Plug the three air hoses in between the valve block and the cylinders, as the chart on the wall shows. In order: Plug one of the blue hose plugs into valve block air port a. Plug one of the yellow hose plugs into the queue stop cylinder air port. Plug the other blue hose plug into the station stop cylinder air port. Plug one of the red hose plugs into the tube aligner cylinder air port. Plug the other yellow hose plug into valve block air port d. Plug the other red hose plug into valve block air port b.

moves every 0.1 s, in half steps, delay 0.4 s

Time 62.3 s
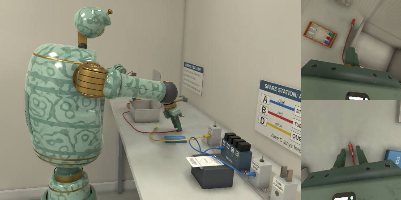C513 R541621605534593514538500407032e517556526 L477603691545586523545500411000e381567669

R499510502
R500500500 L500504500
hold
hold
hold
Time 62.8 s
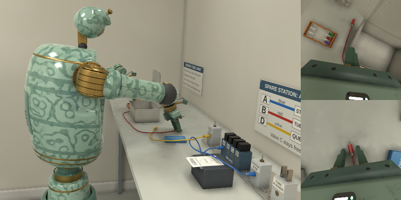C513 R541624605535593514538500407032e516558527 L477603691545586523545500411000e381567669

hold
hold
R499500502500500500467
R499498502
hold
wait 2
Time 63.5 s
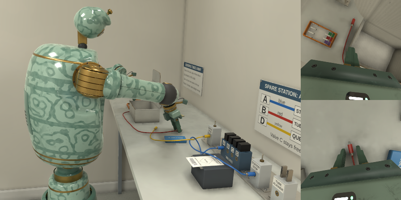C513 R541624605534593514538500407032e516558527 L477603691545586523545500411000e381567669

hold
R501470498
R500438494
R499416481499502502500
R497408466499504502500
R493414448498506499500
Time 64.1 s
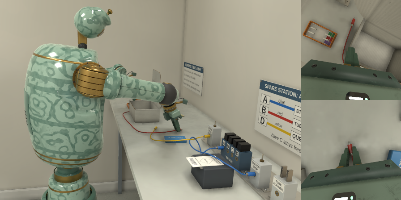C513 R541623605534593514538500407011e516557527 L477603691545586523545500411000e381567669

R487428432
R483450417498504501500
R481470408499506502500
R480480404499506502500
R480482402
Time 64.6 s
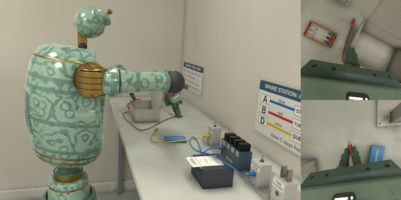C513 R539600596536592514536500407011e523544519 L477603691545586522545500411000e381567669

R487486401497504503500
R492488405498504501500
R497488410498504501500
R501490418
R506492423498502501500
